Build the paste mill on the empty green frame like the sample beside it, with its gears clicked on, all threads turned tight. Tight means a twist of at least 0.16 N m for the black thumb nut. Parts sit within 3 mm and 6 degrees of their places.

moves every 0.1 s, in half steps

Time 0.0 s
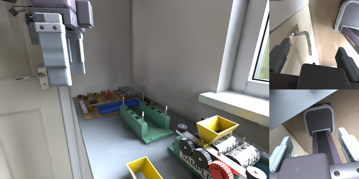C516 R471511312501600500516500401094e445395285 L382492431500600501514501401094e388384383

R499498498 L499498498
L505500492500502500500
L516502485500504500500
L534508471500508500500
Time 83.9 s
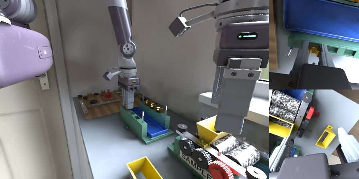C516 R538524300501600500456501410094e500408294 L494556379500600500547500412023e469434376

L493502500
hold
L494502502
L496502501
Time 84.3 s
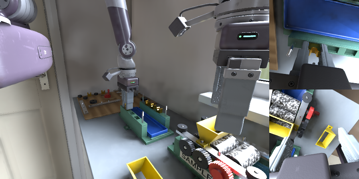C516 R538524300501600500456501410094e500408294 L494556379500600500547500412023e469434377

L498506501
L498514501
L498520501
L497522499
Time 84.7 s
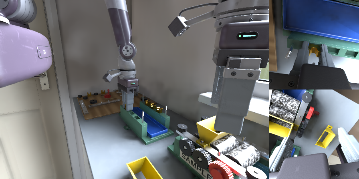C516 R537524300501600500456501410094e500408294 L494558379500600500547500412023e470435377

L496524501
L496524501
hold
hold
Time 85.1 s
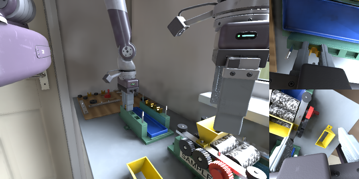C516 R537524300501600500456501410094e500408294 L494558379501600500547500412023e470436377

L496510501
L497502499
L497498499
L497498499500500500510
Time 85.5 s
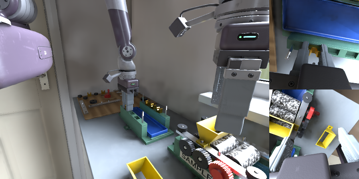C516 R538524300501600500456501410094e500408294 L494558379500600500547500412023e470435377

L497498499500500500509
hold
hold
hold
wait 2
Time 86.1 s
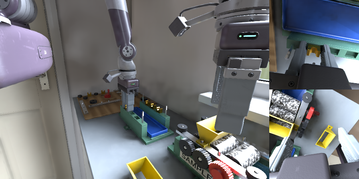C516 R538524300501600500456501410094e500408294 L494558379500600500547500412032e470435377

L497486499
L498470501
L497446502
L494430509500498500500
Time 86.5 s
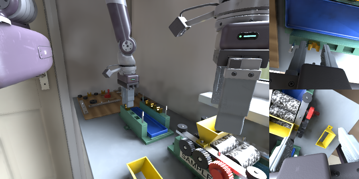C516 R538524300501600500456501410094e500408294 L494551379500600500547500412032e467430376

L486436526500492500500
L475454545500486500500
L464482569500478500500
L456504586501472502506
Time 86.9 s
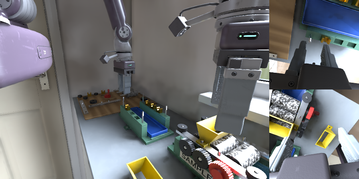C516 R537524300501600500456501410094e500408294 L489542389501600500556500417032e461421383

L452514591501470502500
L450516592500468500500
L449516591500468500500
L451516589501470502500
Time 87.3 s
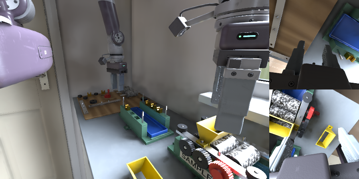C516 R538524301501600500456501410094e500408294 L479545409500600499574499432038e456423397

L452516591503470501500
L452516591503470501500
L452516591501470502500
L452516591501470502500
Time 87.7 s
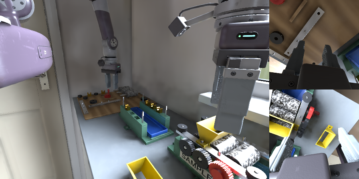C516 R537524301501600500456501410094e500408294 L469549429500600499587500451038e449427412

L452516591503470501500
L450516592503468501500
L452516594503468501500
L452516591503470501500
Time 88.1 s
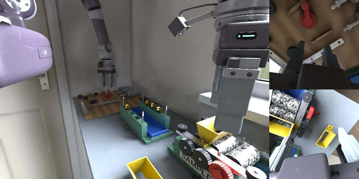C516 R537524301501600500456501410094e500408294 L459552449500600499596500472038e441433424

L452516591503470501500
L454516590503470501500
L461514576501474502500
L469512559501480502500
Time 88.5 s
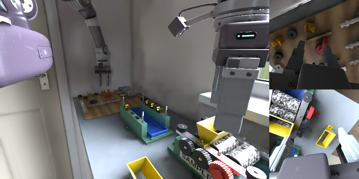C516 R537524301501600500456501410094e500408294 L450555466500600500600500491038e433440434

L480514535503488501500
L490516514
L498510504
hold
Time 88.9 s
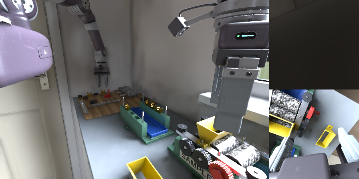C516 R537524301501600500456501410094e500408294 L447559473499600500600501498038e432445436

hold
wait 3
L499498496
hold
hold
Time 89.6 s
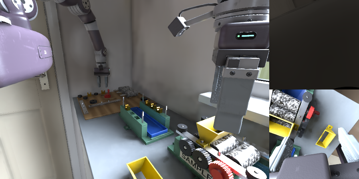C516 R537524301501600500456501410094e500408294 L447559472499600500600501498038e432444436

hold
L498506497
L498518497
L497532499
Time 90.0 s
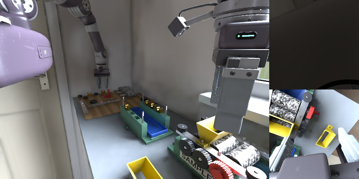C516 R537524301501600500456501410094e500408294 L447562472499600500600501498038e432446436

L498538501
L499532498
L499522498
L499510498
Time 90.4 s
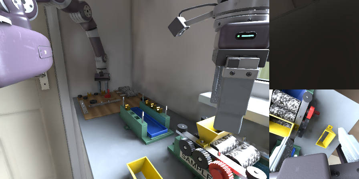C516 R537524301501600500456501410094e500408294 L447569473499600500600501498038e432453438

L499502498
hold
L498498497500500500462
hold
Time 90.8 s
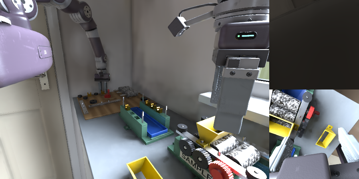C516 R537524301501600500456501410094e500408294 L447569472499600500600501498023e432453438

L499498498
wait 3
L499484498
L501468497
L506448487499504498500
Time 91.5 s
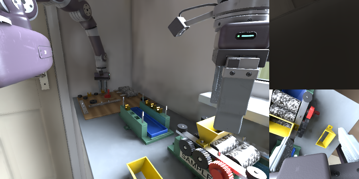C516 R537524301501600500456500410094e500408294 L447567473499600500600501498023e432450437

L512434471499508498500
L523442447500516500500
L536458424500522500500
L543472412498526501500
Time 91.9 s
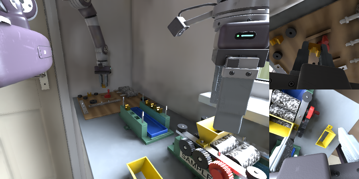C516 R537524301501600500456500410094e500408294 L452555462500600501599500487023e436437430

L544478407498528501500
L546482406497528499500
L544482407499528498500
L544480407499528498500
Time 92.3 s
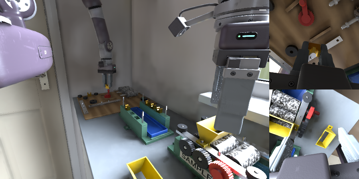C516 R538524301501600500456500410094e500408294 L462551442500600501594501467023e444430419

L545480404497528499500
L546482406498528501500
L546482406500528500500
L544482407499528498500
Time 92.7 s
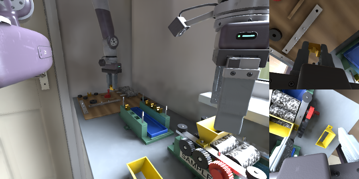C516 R537524301501600500456500410094e500408294 L473547421499600502585501448023e452425405

L542482408497526499500
L544482407497528499500
L544482407497528499500
L545482408497528499500
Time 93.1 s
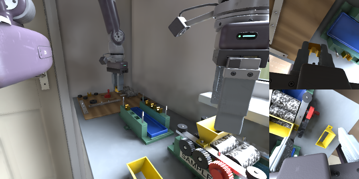C516 R537524300501600500456501410094e500408294 L482543401499600501573501431023e458422391

L547482407499528498500
L547482407499528498500
L545484408497528499500
L541496416497524499500
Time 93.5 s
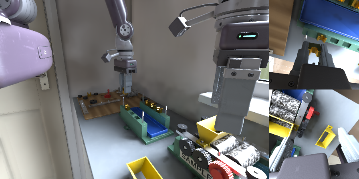C516 R538524300501600500456501410094e500408294 L493540381500600501557501418023e462420377

L535514429499522498500
L523542454499514498500
L511560476497508499500
L503554491
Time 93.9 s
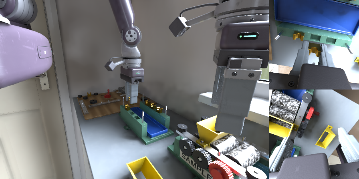C516 R538524300501600500456501410094e500408294 L498548370500600500547501412023e468428370

L499536498
L497516499
hold
hold
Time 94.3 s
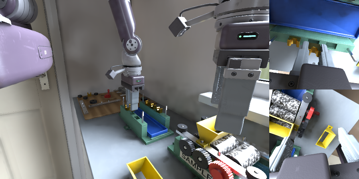C516 R538524300501600500456501410094e500408294 L499553370500600500547500412023e469432370

L497500502
hold
L498502501
L498506501
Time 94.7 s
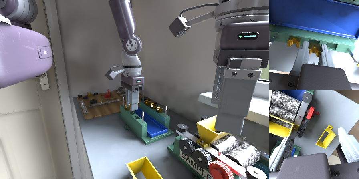C516 R538524300501600500456501410094e500408294 L499553370500600500547500412023e470433370

L499508503
L499508503502498499500
L498508501
L497508502500500500500
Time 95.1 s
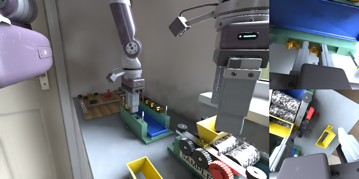C516 R538524300501600500456501410094e500408294 L499555370500600501547500412023e470435370

L496506501
L496502501
L494502502
L494502502
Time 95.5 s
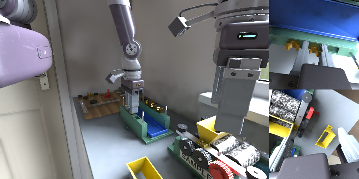C516 R538524300501600500456501410094e500408294 L499556370500600500547500412023e471435370

L494504502
L496506501
L496514501
L496520501
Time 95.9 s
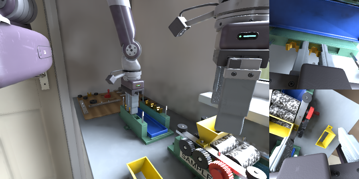C516 R537524300501600500456501410094e500408294 L499557370500600500547500412023e471436370

L496524501
L496526501
L496524501
hold
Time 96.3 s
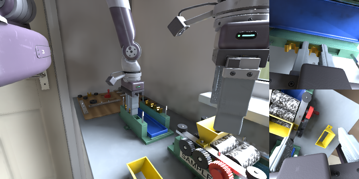C516 R537524300501600500456501410094e500408294 L499558370501600500547500412023e471437370

hold
L497512502
L497502502
L497500502
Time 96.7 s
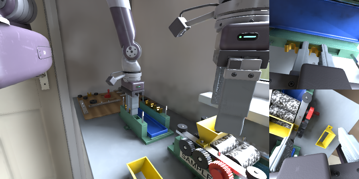C516 R538524300501600500456501410094e500408294 L499558370500600500547500412023e471437370

L497500502500500500510
L497500502500500500509
hold
hold
hold
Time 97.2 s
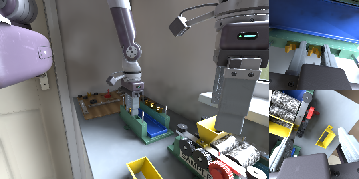C516 R538524300501600500456501410094e500408294 L499558370500600500547500412032e471437370

hold
L497496499
L497484499
L497470502
L493448507
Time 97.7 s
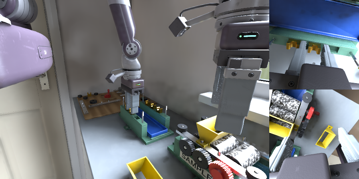C516 R538524300501600500456501410094e500408294 L499555370500600500547500412032e470434370

L485434517
L468450538500502500500
L450474562501504502500
L438494577501504502500
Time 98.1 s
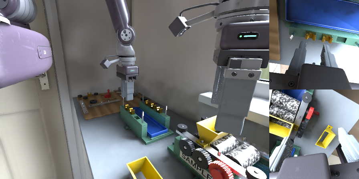C516 R537524300501600500456501410094e500408294 L492545378500600500546500411032e464424375

L432506583500504500496
L429512585500506500500
L429514585
L431512584501504502500
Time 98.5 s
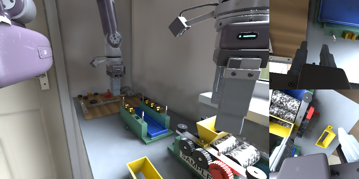C516 R538524300501600500456501410094e500408294 L478547397501600500543500410028e458423390

L429512585501506502500
L429512585500506500500
L431512584500504500500
L432512585503504501500
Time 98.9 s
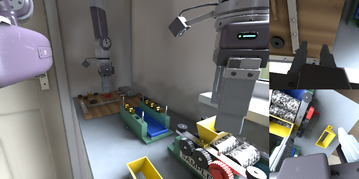C516 R537524300501600500456501410094e500408294 L463550415500600499539499408028e450425406

L432512585503504501500
L431512584500506500500
L430512587
L430512587503504501500
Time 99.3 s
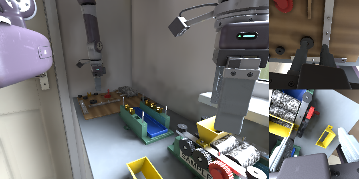C516 R537524301501600500456501410094e500408294 L448552434501600499536499407028e438428420

L429512585503506501500
L431512584
L432512583501504502500
L442512572501504502500
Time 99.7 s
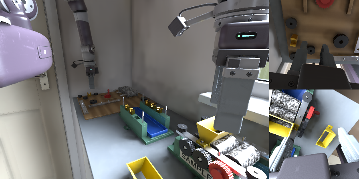C516 R537524301501600500456501410094e500408294 L433555452501600499532499405028e425432431

L452510558503504501500
L470514534
L487518513
L495512503
